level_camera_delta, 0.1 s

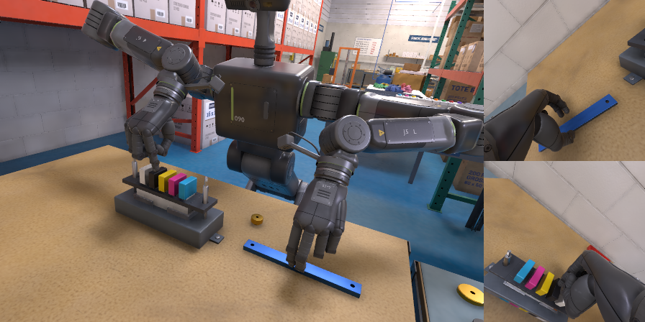R -159 235 513, 0 100 -4, -46 -3 -89, 0, tips 21 44 80, 18 46 124, 6 43 75, -10 41 66, -23 39 60. L 136 325 386, 0 100 0, 46 0 89, 33, tips 15 -23 124, 23 -71 125, 6 -71 125, -10 -40 66, -22 -39 60. Base. Camera 1161, 3 38 93, 100 -9 0

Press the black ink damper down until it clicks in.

R502508508505500500500t500500500i500499500m500500500r500500500l500500500 L500500499500500500499t500499500i500500500m500500501r500500500l500500500 B500500500
